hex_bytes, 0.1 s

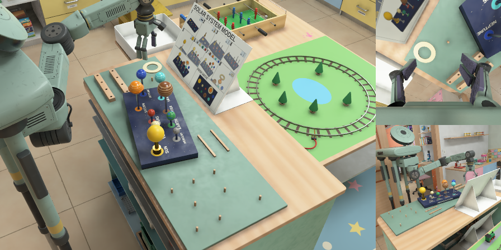R -169 890 1394, 0 100 -1, -39 -1 -92, 96. Base. Camera 1029, 0 69 73, 100 0 0

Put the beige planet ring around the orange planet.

7D47688DC80E7F1821330800800800
